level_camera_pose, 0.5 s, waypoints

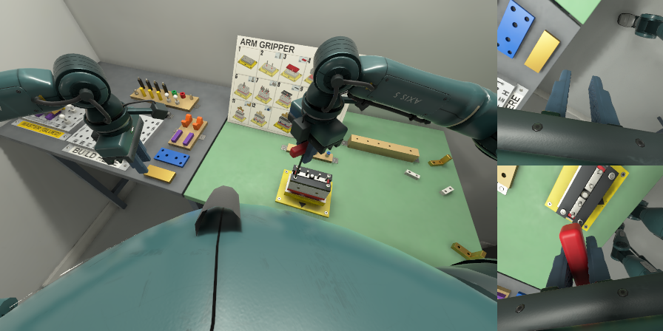R 129 361 286, 1 100 1, 46 0 -89, 17. L -249 377 273, 0 100 0, 11 0 -99, 24. Base. Head -6 55. Camera 559, 0 82 58, 100 0 0
R532590322501600501546500411017 L438594318500600500511500401024 B500500500 E500500

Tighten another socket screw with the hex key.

R532588322501600501539500408000
